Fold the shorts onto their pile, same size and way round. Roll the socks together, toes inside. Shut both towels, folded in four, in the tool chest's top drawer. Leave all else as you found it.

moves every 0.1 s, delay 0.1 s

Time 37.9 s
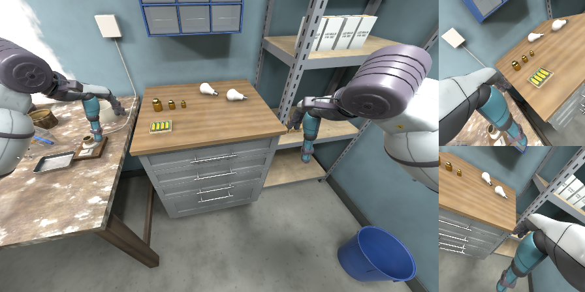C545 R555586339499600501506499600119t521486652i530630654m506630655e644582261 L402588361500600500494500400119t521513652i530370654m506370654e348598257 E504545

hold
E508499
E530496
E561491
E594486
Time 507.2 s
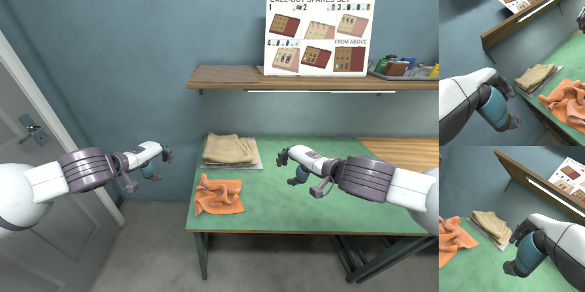C538 R556611353490593536476463590050t521523653i530593655m506593655e663561243 L444611356513593535467537413050t521477653i530407655m505406654e333573248 E500537

hold
hold
R487508508497502499500 L501503503498499500500t500497500i500503500m500503500
R475516517493504499500t501504500i500497500m500498500 L502507506496498501500i500502500m501500500
R469521522492504498500t500501500i500499500 L502510510496498502500t501492499i500505499m500502499
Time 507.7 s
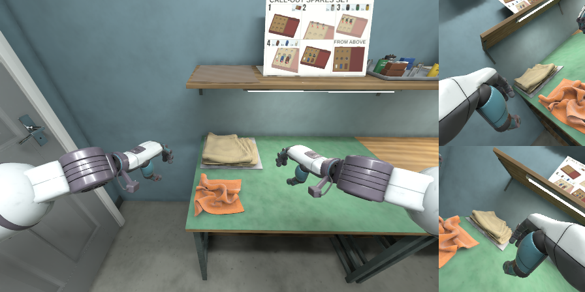C537 R554612354490593534476464590050t521523653i530593655m506593655e662563247 L444611356513593534468537413049t521477653i530408655m505407654e333574250 E500537

R469520522492504498500t501503500i500498500 L502510510496498502500t500499500i500501500m500502500
R470519520492505498500t501508499i500495499m500497499e472519547 L503508507495498501500t500497500i500503500m500502500
R471518519493505498500t500501500i500499500m500499500e470516545 L502506506495498501500t499503501i500499501m500500501
R470519519493505498500t500499500e468516542 L502506506496498501500i500499500m500500501
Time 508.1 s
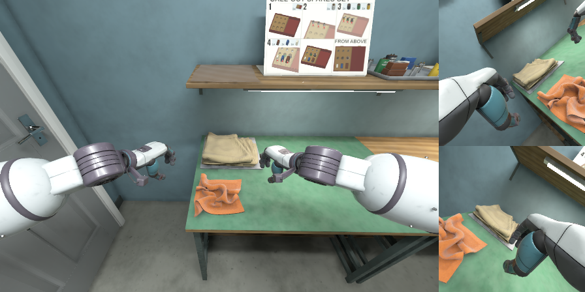C538 R542621362495597523482477596044t522527653i530590654m506591655e651572267 L445615359509596528470530409042t522472653i530411654m506409654e336577255 E500537

R471519519493504498500 L503508507496498502500t500502500
R475518517493503498500 L503510509496498502500m500501500
R480518514494503499500t500499500i500501500 L503511509496498501500
R482516512495503500500 L504510509496498501500
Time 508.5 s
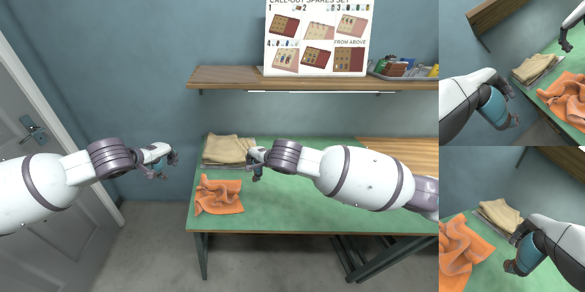C538 R530629370498599512488488599044t522526653i530590654m506591655e637579283 L446619362506597522472523407044t521474653i530410654m506409655e340580260 E500537

R482516511495503499500 L504510509496498501500
R481516512495503499500e477507521 L504511509496498501500
R481517513495503500500e477506520 L503512510495498501500
R482516513495503500500 L503511510495498501500
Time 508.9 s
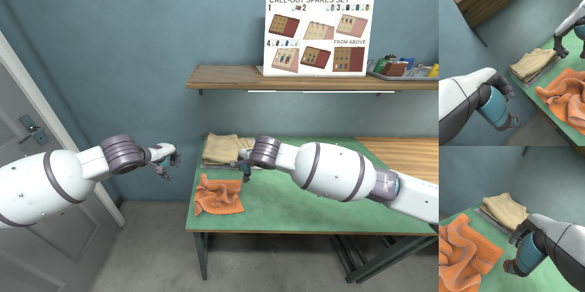C538 R521637376500600502493498600045t521526653i530591655m506591655e624584295 L447624366504599515475515404044t521474653i530410654m506410655e345583268 E500537

R484515512495503499500 L503509509496499502500
R490509507 L502506505498499501500
R496503502499500500500
hold
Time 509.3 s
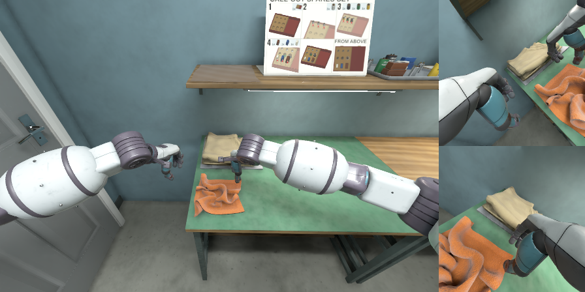C538 R515642379500600496496504600045t521526653i530591655m506591655e618586299 L448628369502599510476510403044t521474653i530410654m506410655e347585270 E500537

hold
R500506500
R500513501
R500516501
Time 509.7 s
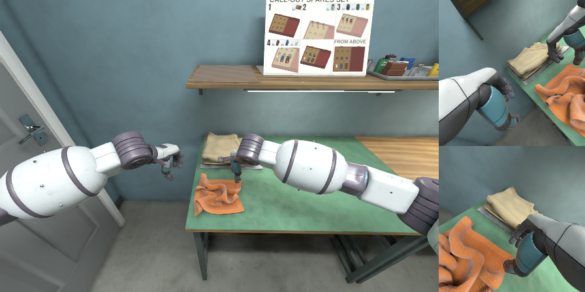C538 R515643380500600496496504600045t521526653i530591655m506591655e618586299 L448628369503599510477510403044t521474653i530410654m506410655e347585271 E500537

R500515501
R500515500
R500515500
R500509501e500501499
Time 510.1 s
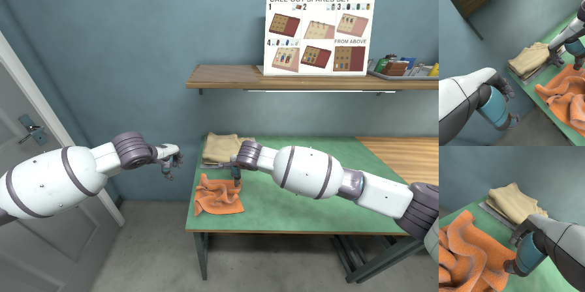C538 R515650380500600496496504600045t521526653i530591655m506591655e617590298 L448628369503599510477510403044t521474653i530410654m506410655e347585271 E500537

hold
hold
hold
R500500498t500501500i500499500m500498500
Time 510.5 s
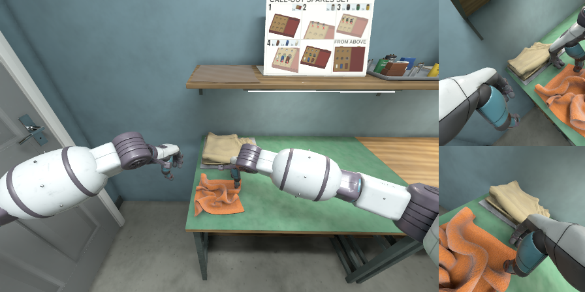C538 R515652380500600496496504600045t521526653i530591654m506591655e617590298 L448628369503599510477510403044t521474653i530410654m506410655e347585271 E500537

R500500497t500504500i500495500m500495500
R501500497
R501500498t500505500i500495500m500495500
R500500498i500495500m500495500
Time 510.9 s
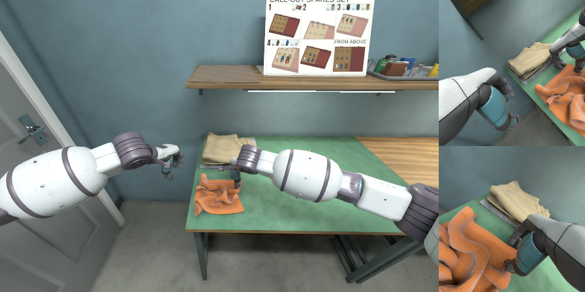C538 R515652379500600496496504600038t522528653i530587654m506587655e617590297 L448628369503599510477510403044t521474653i530410654m506410655e347585271 E500537

R500500497t500503500m500495500
R500500497t500503500i500495500m500496500
R500500497t500505500i500495500m500495500
R500500497t500508500i500495500m500495500
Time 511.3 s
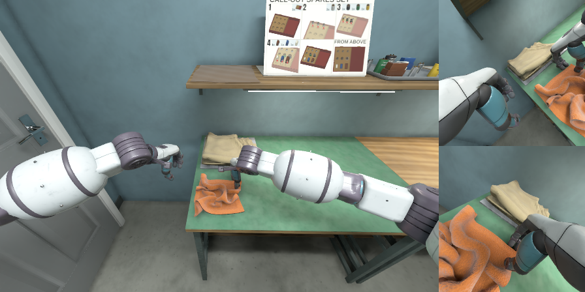C538 R515652378500600496496504600029t522532653i530582655m506581655e618590297 L448628369503599510477510403044t521474653i530410654m506410655e347585271 E500537

R500501497t500509500i500495500m500495500
R500501497t500504500i500495500m500496500
R500500497t500504500i500495500m500495500
R500500497t500504500i500495500m500494500
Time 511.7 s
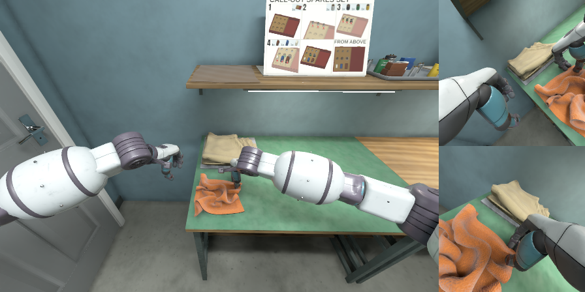C538 R515652377500600496496504600016t522540653i530576655m506576655e618591296 L448628369503599510477510403044t521474653i530410654m506410655e347585271 E500537

R500501497i500495500m500494499
R500501498t499504500i500494500m500494499
R500501498t499504500i500494500m500494499
R500501498t500504500i500494500m500495500
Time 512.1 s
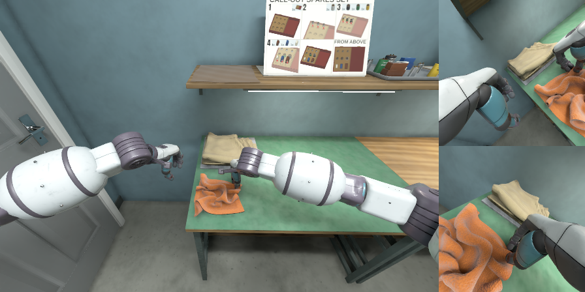C538 R515652376500600496496504600006t522544653i530570655m506570655e619591296 L448628369503599510477510403044t521474653i530410654m506410655e347585271 E500537

Rt500505500i500493499m500494500
Rt500506499i500492498m500494499
Rt500503499i500495499m500498499
Rt500510497i500491497m500496497
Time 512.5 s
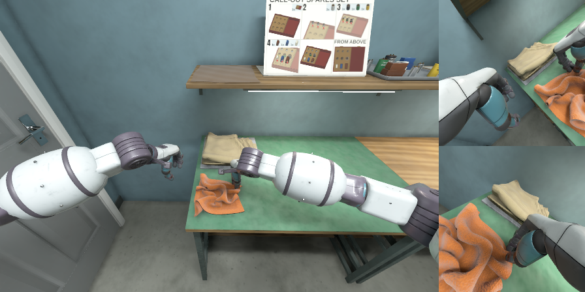C538 R515652375500600496496504600001t522545654i530567656m506566656e619591296 L448628369503599510477510403044t521474653i530410654m506410655e347585271 E500537

Rt501515495i499488496m500494497
Rt501520494i499486495m501493497
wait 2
Ri499486494m500494497
hold
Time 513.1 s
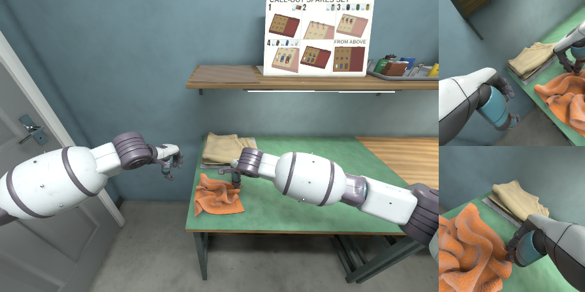C538 R515652375500600496496504600000t522545654i530566656m506564655e619591296 L448628369503599510477510403044t521474653i530410654m506410655e347585271 E500537

Ri499485494
R500500500t501522493i499483494m501493497
R500497500t502524491i499481493m501492496
R500493500t502525491
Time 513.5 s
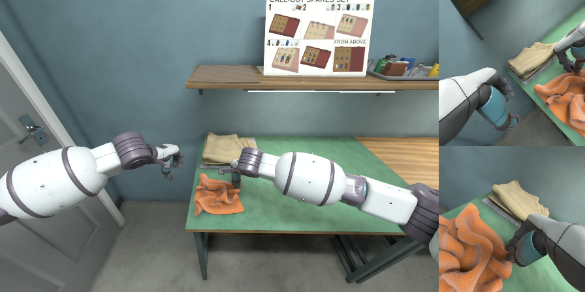C538 R515652375500600496496504600000t522545654i530566656m506564655e619591296 L448628369503599510477510403044t521474653i530410654m506410655e347585271 E500537

R500490500t502526490i499481492m501492496
R501489500
R507490501501500500500e507492498
R514491501m500492496e512491495
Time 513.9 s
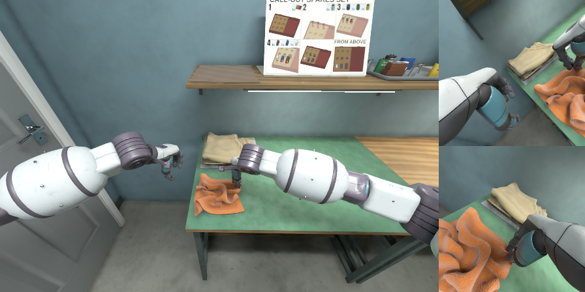C538 R516648375500600496496504600000t521545654i529566656m506563655e619590296 L448628369503599510477510403044t521474653i530410654m506410655e347585271 E500537

R517492501501500500500e514492492
R517492500501500500500
R517491501502500500500
R517493500
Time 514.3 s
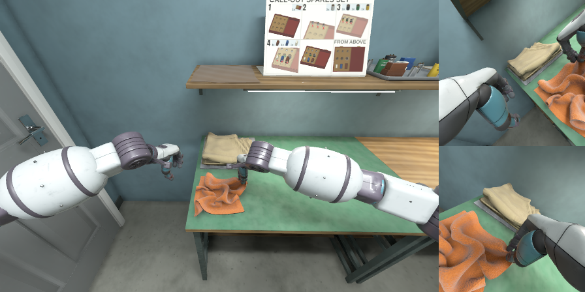C538 R523644376500600499496501600000t521545654i529566656m506563655e625586293 L448628369503599510477510403044t521474653i530410654m506410655e347585271 E500537

R519496501
R520498501
R522499501
R521498501e514492489
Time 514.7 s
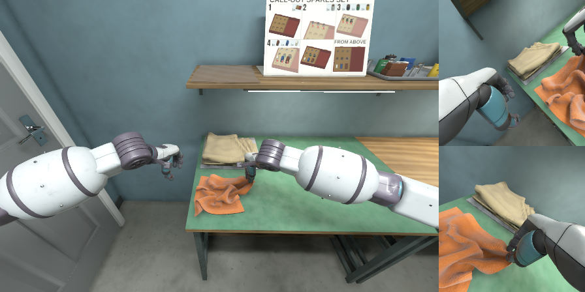C538 R531643376500600499496501600000t521545654i529566656m505563655e630584289 L448628369503599510477510403044t521474653i530410654m506410655e347585271 E500537

R522498501e514491489
R521498501e514493488
R521499501e513494488
R520499501e511494489
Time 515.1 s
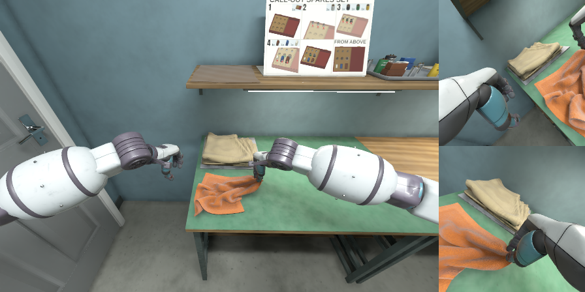C538 R542642376500600499496501600000t521545654i529566656m505563655e637580283 L448628369503599510477510403044t521474653i530410654m506410655e347585271 E500537

R513499500
hold
hold
hold
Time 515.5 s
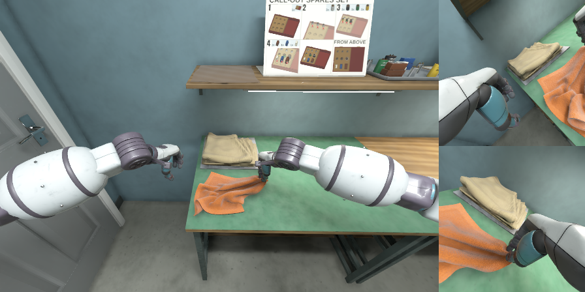C538 R545642376500600499496501600000t521545654i529566656m505563655e639580281 L448628369503599510477510403044t521474653i530410654m506410655e347585271 E500537

hold
hold
R508500493501502500500 L512501503499501500500
R516500485501504500500 L523503506498502501500
R520500482500505500500 L529504507498503501500
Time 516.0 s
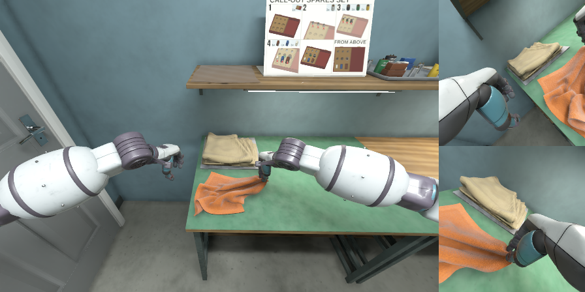C538 R546642375500600500497500600000t521545654i529566656m505563655e641579280 L450628370503600509476510403044t521474653i530410654m506410655e349586272 E500537

R520500483500505500500 L528503507498503501500e519505522
R518501482499504500500 L527503507498502501500e519504522
R517500482499504500500 L526503507498502501500
R518499485500504500500 L525504505498503500500
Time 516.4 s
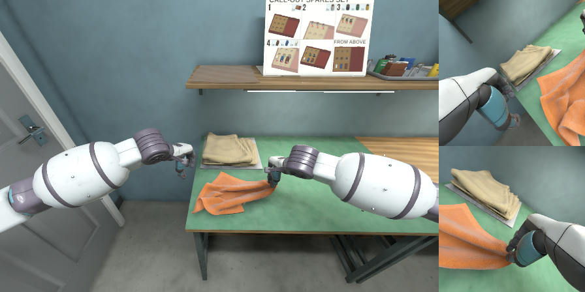C538 R554642367500600500504500600000t521545654i529566656m505563655e646578272 L462630373502600506472506404044t521474653i530410654m506410655e357588282 E500537

R518500487500504500500 L524502504499503500500
R517500488500504500500 L523502503499503501500
R517500489500503500500 L523503502498503501500
R516500489499503500500e511489486 L523503502498503500500
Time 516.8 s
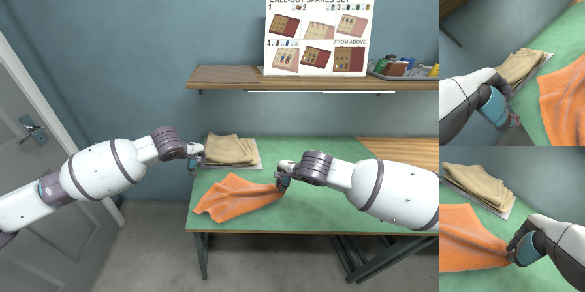C538 R562642361500600500510500600000t521545654i529566656m505563655e651576264 L472631375501600503468504405044t521474653i530410654m506410655e365591289 E500537

R517500488499504500500 L523503502499502500500
R517499488500504500500 L523503502499502501500e517501514
R516500488500503500500 L522503502499503501500
R510500493 L513501502499502500500
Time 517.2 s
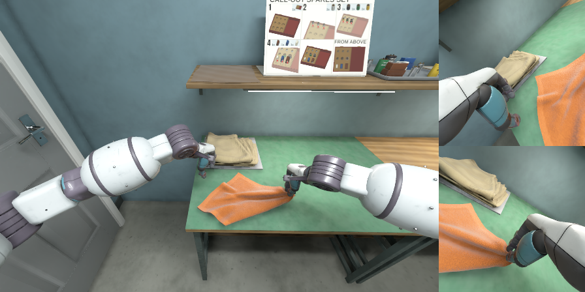C538 R569641356500600500515500599000t521545654i529566656m505563655e656572257 L483633375500600501465501406044t521474653i530410654m506410655e373593295 E500537

hold
hold
L499500500
hold
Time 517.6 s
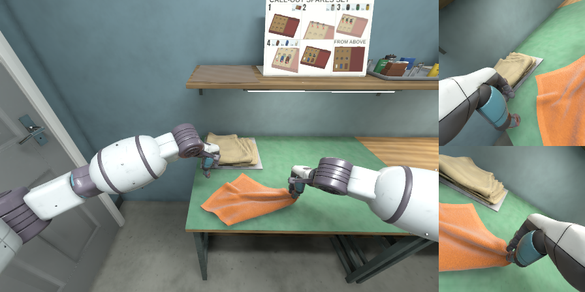C538 R572641354500600500516500599000t521545654i529566656m505563655e657571255 L486633376500600500463500407044t521474653i530410654m506410655e375593297 E500537

hold
R509500500500502500500 L515500499500505500500
R517500500500504500500 L529500499500509500500
R522501500500505500500 L536500499500511500500
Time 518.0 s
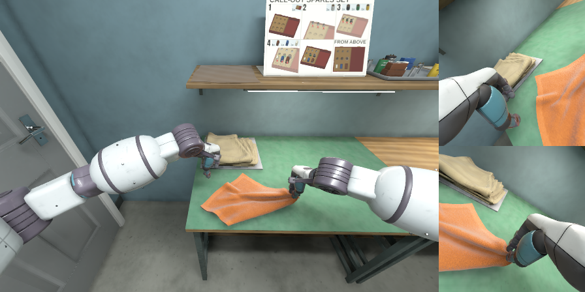C538 R573641354500600500517500598000t521545654i529566656m505563655e657570254 L488633376500600500461500408044t521474653i530410654m506410655e377593298 E500537

R523501500500505500500 L536500499500511500500e521499515
R521500500500505500500 L534500499500510500500e521498515
R520499500500505500500 L533499500500510500500e522499513
R518499500500504500500 L532501500500510500500e522500512
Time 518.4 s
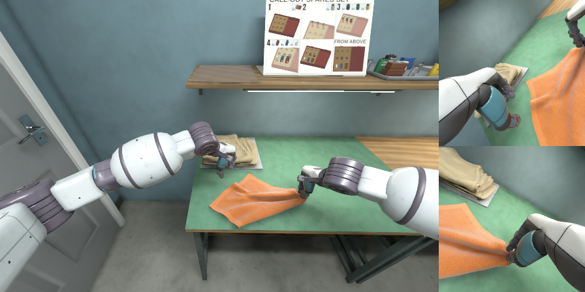C538 R582642354500600500525500597000t521545654i529566656m505563655e659568250 L503633375500600500446499416044t521474653i530410654m506410655e386593304 E500537

R517499501500503500500 L530502502500509500500
R517501500500503499500 L528503502500508500500
R516500501500504499500 L529502502499508500500
R515500500500504500500 L529503502499508501500
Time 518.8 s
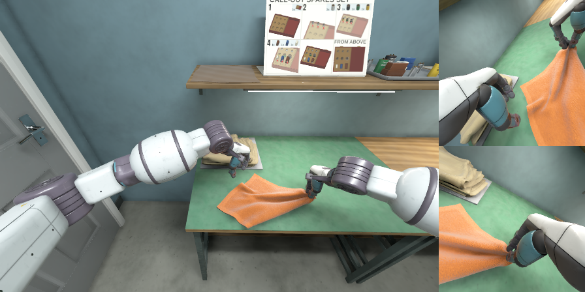C538 R590641354500600500530500595000t521545654i529566656m505563655e661566246 L517634376499600499435499424044t521474653i530410654m506410655e396593310 E500537

R516500500500503500500 L529503502499508501500
R516500500500503500500 L528502502500508500500e523497510
R515500500500503500500 L526502501500507500500e521496509
R509500500500502500500 L516501501500504500500
